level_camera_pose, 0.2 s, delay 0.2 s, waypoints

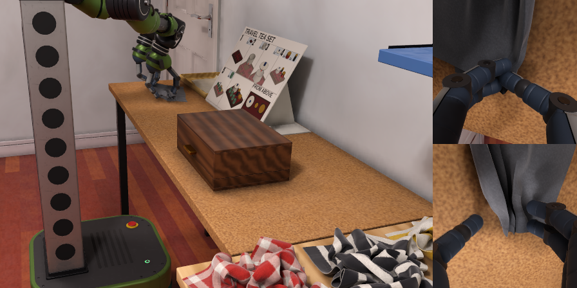R -172 451 1724, 18 97 14, 91 -22 34, 46, tips 0 -32 145, 12 31 146, -12 31 146. L -240 454 1883, 25 97 2, -90 24 -35, 0, tips 0 3 140, 12 -2 147, -12 -10 142. Base. Camera 1263, 1 35 94, 100 -3 0
R457613681518597514591478534046t500500500i500500500m500500500 L440613721525597502410524465000t500500500i500500500m500500500 B500500500

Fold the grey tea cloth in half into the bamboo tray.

R453611680516598513592481534047m500500501 L440613721526596503410526465000t500485491i500523487m500506498
